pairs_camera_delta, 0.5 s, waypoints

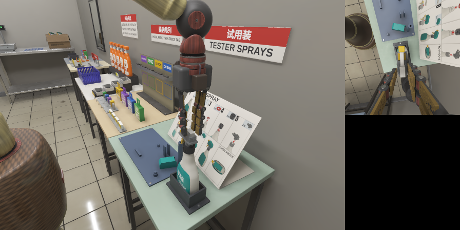R 52 36 532, 1 90 44, 91 -19 36, 28. Camera 548, 0 -89 -46

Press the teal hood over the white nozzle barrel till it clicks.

position x=-18 y=-57 z=+1 rotation rx=+0.0 ry=-7.7 rz=-3.9 grip=+22
